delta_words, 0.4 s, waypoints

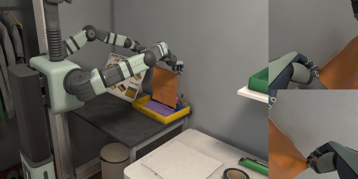R 257 481 1444, 13 96 25, 74 -26 62, 0, tips 13 37 103, 18 46 105, 3 45 104, -11 41 102. L 138 473 1586, 29 95 10, -73 29 -62, 0, tips 13 -36 103, 18 -46 105, 3 -46 104, -10 -42 102. Base. Camera 757, 0 38 93, 100 0 0

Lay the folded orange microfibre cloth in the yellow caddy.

R left 80 down 120 near 68 tipnear 4 tipleft 5 open 1t501506498i500495498m500498499r500500500 L left 79 down 122 near 67 tipnear 4 tipleft 5t501495498i499505498m500500500r500500500 B500500500
